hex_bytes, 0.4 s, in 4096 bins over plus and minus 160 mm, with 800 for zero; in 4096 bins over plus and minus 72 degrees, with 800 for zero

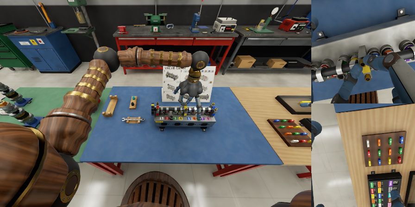R 860 430 240, 0 100 0, 79 0 61, 195, tips 0 -110 179, 145 0 158, 0 110 179, -146 0 158. L 196 507 456, 0 100 0, 87 0 49, 8, tips 0 14 179, 115 0 177, 1 -14 178, -116 0 177. Base. Head 10 48. Camera 687, 0 75 66, 100 0 0

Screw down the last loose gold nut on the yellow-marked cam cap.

8008008008008008000008008008008008008008008008008008008008017F77E780180160DEF280087582080080080081177582E800800800800800800800800
